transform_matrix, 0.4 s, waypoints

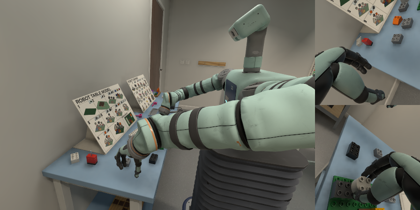R 414 40 72, 0 0 -100, 41 91 0, 28, tips 13 18 105, 18 58 106, 4 58 105. L 441 373 135, 1 -1 -100, -91 41 -1, 46, tips 13 -9 104, 18 -68 105, 3 -68 105. Base. Camera 291 714 483, 19 -92 -33, -97 -22 5
right matrix: -0.911 0.412 0.000 0.414 0.412 0.911 0.005 0.040 0.002 0.004 -1.000 0.072; gripper: 0.028; thumb: 0.013 0.018 0.105; index: 0.018 0.058 0.106; middle: 0.004 0.058 0.105
left matrix: -0.415 -0.910 0.005 0.441 -0.910 0.415 -0.006 0.373 0.003 -0.007 -1.000 0.135; gripper: 0.046; thumb: 0.013 -0.009 0.104; index: 0.018 -0.068 0.105; middle: 0.003 -0.068 0.105
base: 0.000 0.000 0.000

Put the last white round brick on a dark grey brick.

right matrix: -0.911 0.412 -0.001 0.414 0.412 0.911 0.004 0.040 0.002 0.003 -1.000 0.069; gripper: 0.024; thumb: 0.013 0.021 0.105; index: 0.018 0.056 0.105; middle: 0.004 0.057 0.104
left matrix: -0.415 -0.910 0.005 0.441 -0.910 0.415 -0.005 0.373 0.002 -0.007 -1.000 0.134; gripper: 0.047
base: 0.000 0.000 0.001
